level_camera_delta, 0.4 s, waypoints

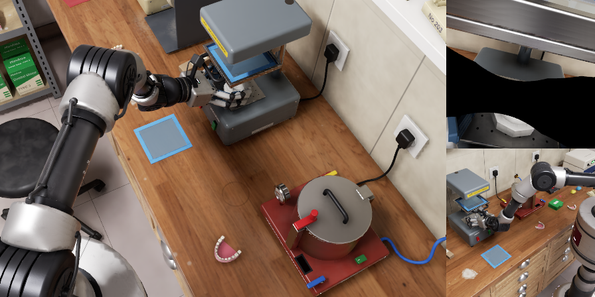R 60 1019 831, 82 38 44, 47 0 -88, 89. Camera 1166, 2 85 52, 100 -3 0

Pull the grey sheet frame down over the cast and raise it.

R493497497500500500502
